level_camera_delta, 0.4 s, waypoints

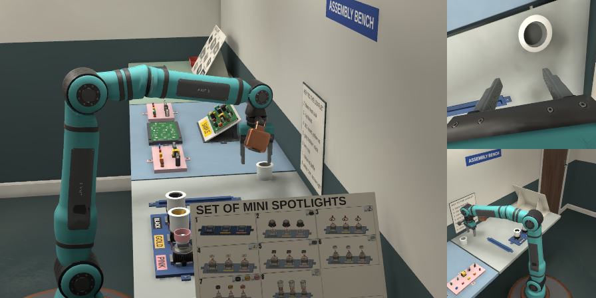R 101 765 2106, -1 100 0, 100 1 10, 76. Base. Camera 858, 0 33 95, 100 1 0

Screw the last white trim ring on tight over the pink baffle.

R536511565501487499500 B500501500
